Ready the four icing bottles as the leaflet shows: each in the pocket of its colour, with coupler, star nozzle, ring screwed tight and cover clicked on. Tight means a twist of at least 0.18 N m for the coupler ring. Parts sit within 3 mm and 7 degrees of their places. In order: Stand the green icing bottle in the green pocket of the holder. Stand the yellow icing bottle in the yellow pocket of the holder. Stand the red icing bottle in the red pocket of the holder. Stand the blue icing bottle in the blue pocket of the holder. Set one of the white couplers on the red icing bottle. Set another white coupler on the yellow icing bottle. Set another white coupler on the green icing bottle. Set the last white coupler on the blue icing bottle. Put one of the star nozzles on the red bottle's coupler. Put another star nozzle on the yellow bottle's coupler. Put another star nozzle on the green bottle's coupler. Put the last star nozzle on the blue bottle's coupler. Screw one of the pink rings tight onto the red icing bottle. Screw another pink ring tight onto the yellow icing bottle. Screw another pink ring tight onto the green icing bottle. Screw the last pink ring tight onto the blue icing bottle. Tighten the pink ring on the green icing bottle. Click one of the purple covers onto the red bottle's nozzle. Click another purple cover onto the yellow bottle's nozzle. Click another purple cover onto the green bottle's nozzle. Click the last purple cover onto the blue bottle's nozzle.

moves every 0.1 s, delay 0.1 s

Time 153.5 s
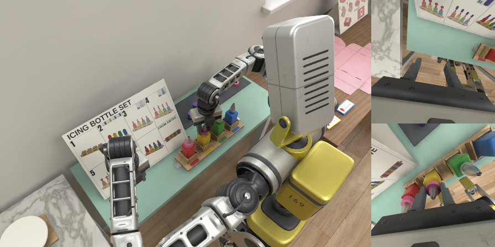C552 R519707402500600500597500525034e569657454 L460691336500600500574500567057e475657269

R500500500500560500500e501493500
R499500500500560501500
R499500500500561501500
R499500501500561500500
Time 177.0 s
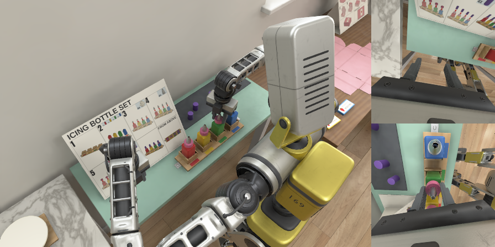C552 R535707416500600500578500437034e589653464 L460691336499600500574500567057e475657269

R500505500500561500500
R500505500500561500500
R500505500500561500500
R500505500500560500500e501495500
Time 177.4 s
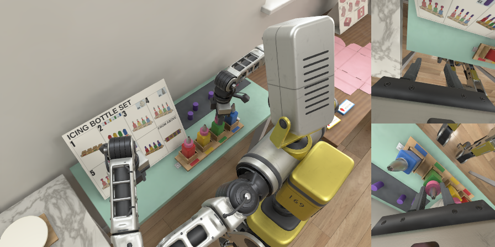C552 R535707416500600500499500400034e590652464 L460690336499600500574500567057e475657269

R500505500500560500500
R500505500500561500500
R500505500500561500500
R500505500500561500500
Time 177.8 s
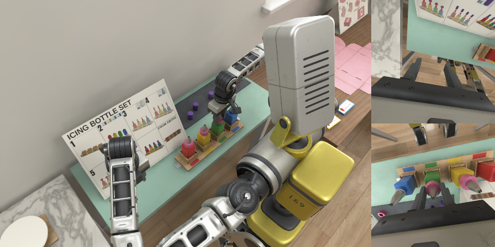C552 R535707416500600500422499438034e590650463 L460690336499600500574500567057e475657269

R500505500500561500500
R500505500500557500500e500494499
R500505500500536500500e498496498
hold
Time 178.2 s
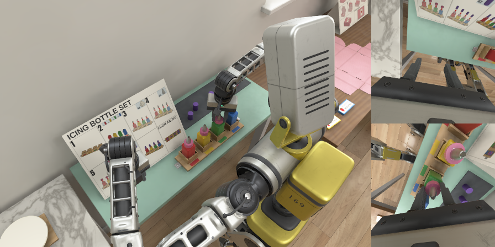C552 R535707416499600500402499520034e590648463 L460691336500600500574500567057e475657269

R500505500500503500500
hold
hold
R500503500500500499510
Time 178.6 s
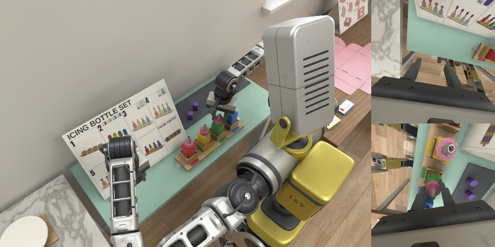C552 R535707416499600500405499532034e590648463 L460690336499600500574500567057e475657269

R500501500500496499500
R500500500500475500500
R500498500500453501500
R500499500500443500500
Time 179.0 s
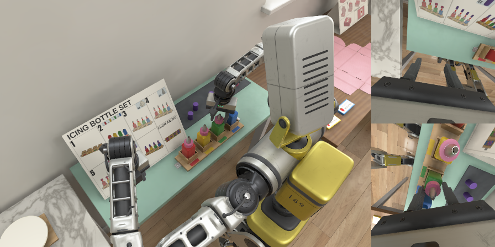C552 R535707416500600500401500517044e590648463 L460691336500600500574500567057e475657269

R500500500500441500500
R500500500500440500500
R500500500500440500500e500501500
R500500500500440500500
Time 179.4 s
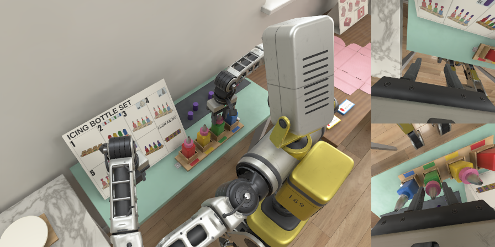C552 R535707416500600500423500436044e590651463 L460690336500600500574500567057e475657269

R500500500500440500500
R500500500500440500500
R500500500500441500500
R500500500500441500500
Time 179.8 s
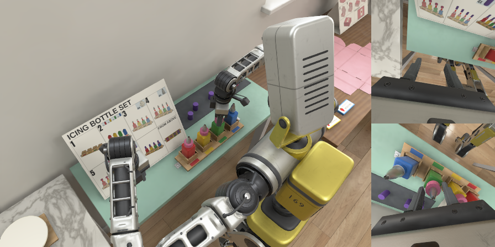C552 R535707416500600500502500400044e590652463 L460690336500600500574500567057e475657269

R500500500500440500500
R500500500500440500500e500501500
R500501500500441500500
R500500500500441500500
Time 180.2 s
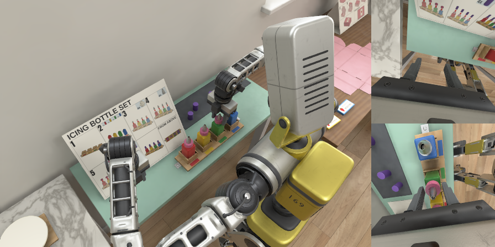C552 R535707416500600500579500439044e589654464 L460690336500600500574500567057e475657269

R500500500500440499500
R500500500500440499500
R500500500500440500500
R500500500500441500500e500501500
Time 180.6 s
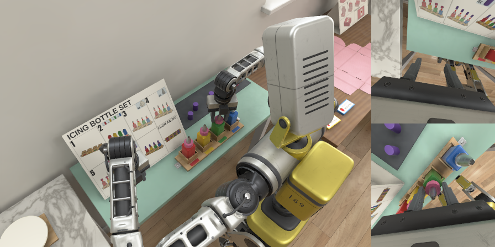C552 R535707416500600500597500523044e589656464 L460690336500600500574500567057e475657269

R500500500500441500500
R500500500500440500500
R500501500500444500486
R500500500500465500500
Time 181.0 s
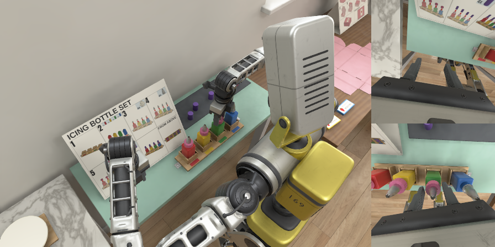C552 R535707416500600500544500590044e589657464 L460691336500600500574500567057e475657269

R500500500
R500500500500498500494
R500500500500504500500
R500500500500525500500
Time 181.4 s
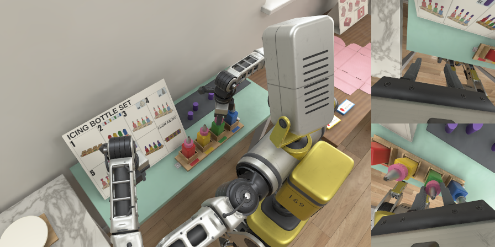C552 R535707417500600500514500599034e589658464 L460691336500600500574500567057e475657269

R500500500500547500500e499495499
R500500500500558500500
R500500500500560500500
R500500500500560500500
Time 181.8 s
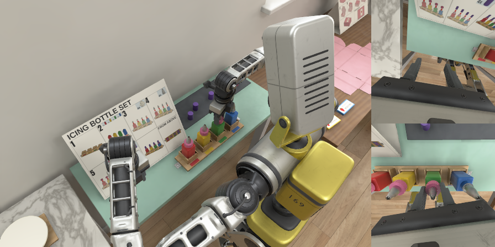C552 R535707417500600500566500575034e589657464 L460690336500600500574500567057e475657269

R500500500500560500500e501494500
R500500500500560500500
R500500500500561500500
R500500500500561500500
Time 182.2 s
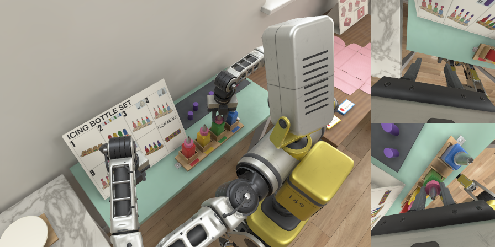C552 R535707417500600500600500495034e589655464 L460691336500600500574500567057e475657269

R500500500500560500500
R500500500500560500500
R500500500500560500500
R500500499500560500500e501493500
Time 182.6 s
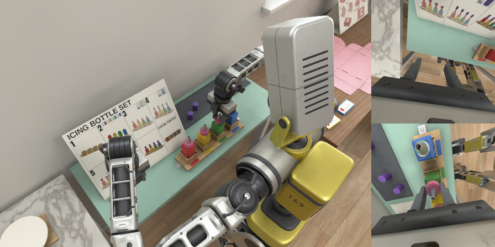C552 R535707417500600500558500419034e589654464 L460690336500600500574500567057e475657269

R500500499500560500500
R500500499500560500500
R500500500500560500500
R500500500500560500500
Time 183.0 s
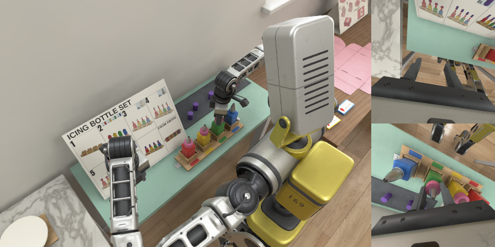C552 R535707417500600500473500404034e590652463 L460691336500600500574500567057e475657269

R500500500500560500500
R500500499500561500500
R500500499500561500500e500492499
R500501499500560500500
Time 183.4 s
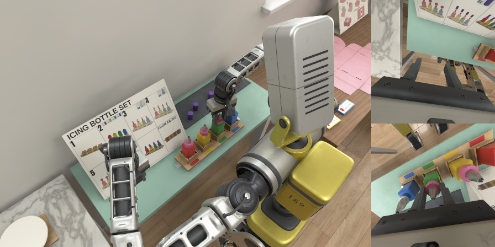C552 R535707417500600500408500461034e590651463 L460691336500600500574500567057e475657269

R500501500500556500500
R500501500500535500500
R500500500500513500500
hold
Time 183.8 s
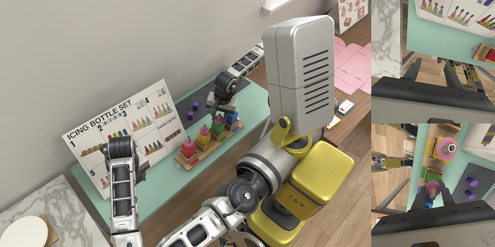C552 R535708417500600500406500534034e590648463 L460691336500600500574500567057e475657269

hold
R500500500500500500510
R500501500
hold
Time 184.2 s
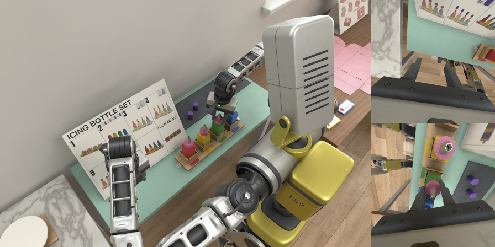C552 R535708417500600500407500536040e590648463 L460691336500600500574500567057e475657269

hold
R500500500500495500500
R500501500500475500500
R500501500500453500500
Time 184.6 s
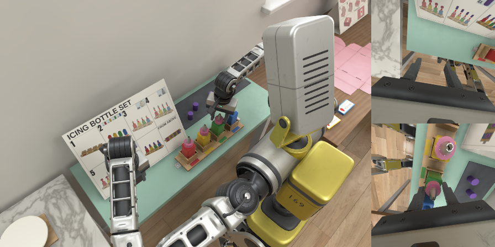C552 R535708417500600500406500533044e590649463 L460691336500600500574500567057e475657269

R500501500500442500500
R500501500500440500500
R500500500500440500500e500502500
R500500500500440500500
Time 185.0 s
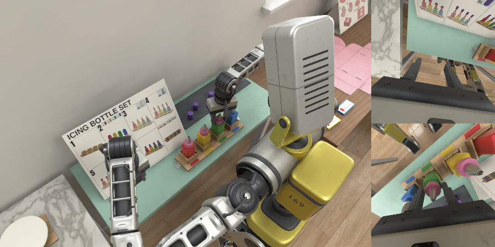C552 R535708417500600500410500457044e590651463 L460691336500600500574500567057e475657269

R500500500500440499500
R500500500500440500500
R500500500500440500500
R500500500500440500500e500500500
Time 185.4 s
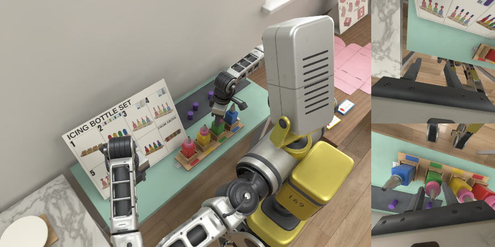C552 R535708417500600500477500403044e590653464 L460691336500600500574500567057e475657269

R500500500500440500500
R500500500500440500500
R500500500500440500500
R500500500500440500500
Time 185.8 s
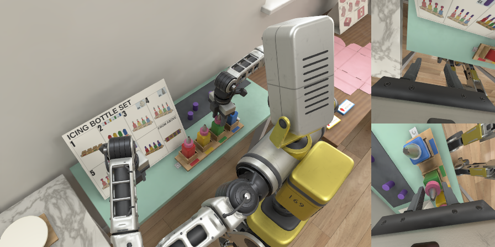C552 R535708417500600500562500421044e590654464 L460691336500600500574500567057e475657269

R500500500500440500500
R500500500500440500500
R500500500500439500500e500501500
R500500500500439500500
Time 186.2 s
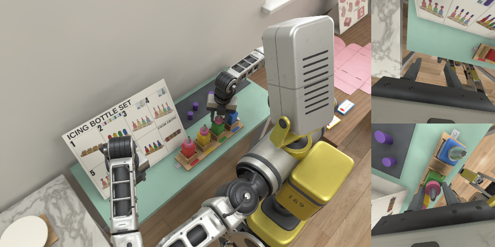C552 R535708417500600500600500499044e589656464 L460691336500600500574500567057e475657269

R500500500500440500500
R500500500500440499500
R500500500500440500500
R500500500500444500486
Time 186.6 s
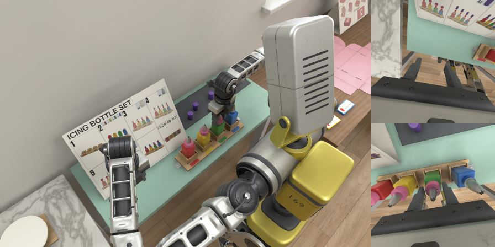C552 R535708417500600500563500578044e589657464 L460691336500600500574500567057e475657269

R500500500500465500500
hold
R500500500500498500493
R500500500500504500500e499496499
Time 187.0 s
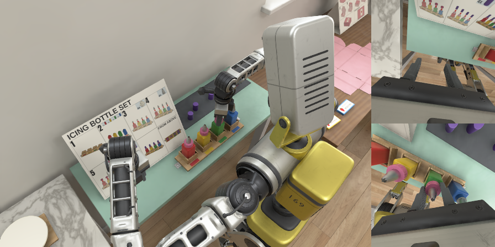C552 R535708417500600500514500599034e589658464 L460691336500600500574500567057e475657269

R500500500500525500500e499495499
R500500500500547500504
R500500500500558500500
R500500500500560500500
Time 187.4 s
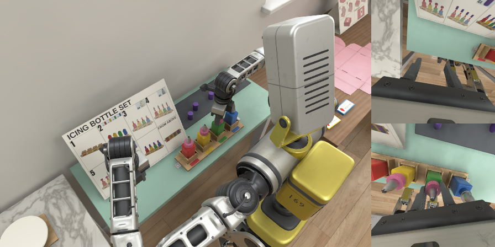C552 R535708417500600500548500588034e589657464 L460690336499600500574500567057e475656269

R500500500500560500500
R500501500500560500500e501494500
R500501500500560500500
R500500500500561500500
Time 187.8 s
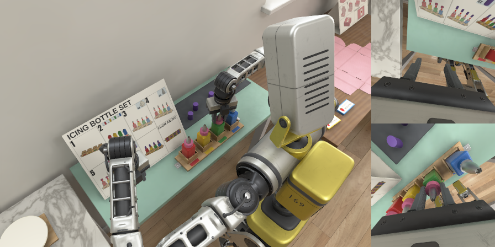C552 R535708417500600500598500518034e589656464 L460691336500600500574500567057e475657269

R500500500500561500500
R500501500500560500500
R500501500500560500500
R500501500500560500500
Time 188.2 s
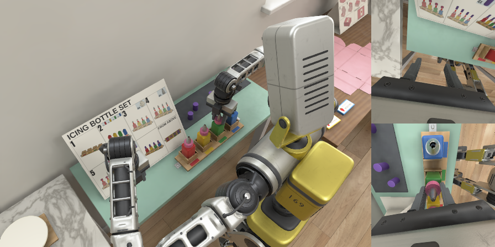C552 R535708417500600500575500434034e590655464 L460690336500600500574500567057e475657269

R500501499500560500500e499494499
R500501499500560500500
R500501499500560500500
R500501500500560500500
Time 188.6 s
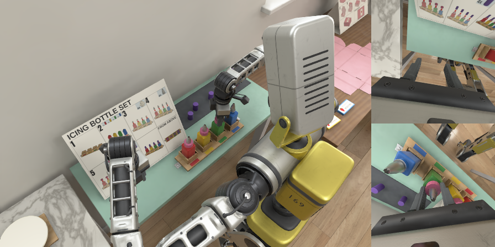C552 R535708417500600500495500400034e589653464 L460690336499600500574500567057e475657269

R500501499500560500500
R500501499500560500500e501494500
R500501499500560500500
R500501499500560500500
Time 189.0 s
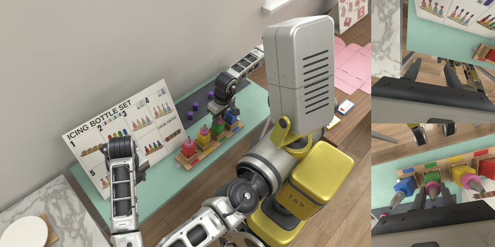C552 R535708417500600500419500441034e590651463 L460691336500600500574500567057e475657269

R500501499500560500500
R500501500500556500500
R500501500499536500500
hold
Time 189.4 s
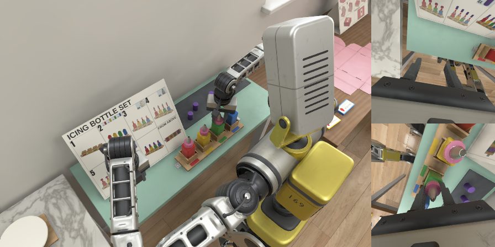C552 R535709417500600501403500524034e590650463 L460690336500600500574500567057e475657269

R500501499500502500500
hold
hold
R500500500500500500500
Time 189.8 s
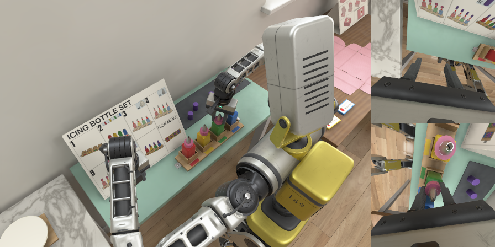C552 R535709417500600500407500536034e590650463 L460691336500600500574500567057e475657269

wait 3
R500500500500500500510
R500501500
hold
R500501500
R500500500500498500500
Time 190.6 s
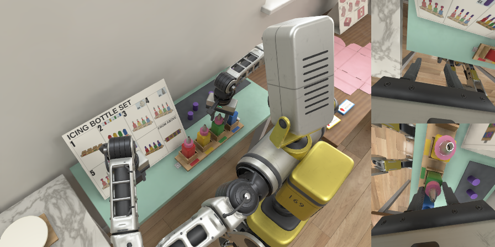C552 R535709417500600500407500536044e590650463 L460691336500600500574500567057e475657269

R500500500500480500500
R500499500500457500500
R500500500500444500500
R500500500500441500500
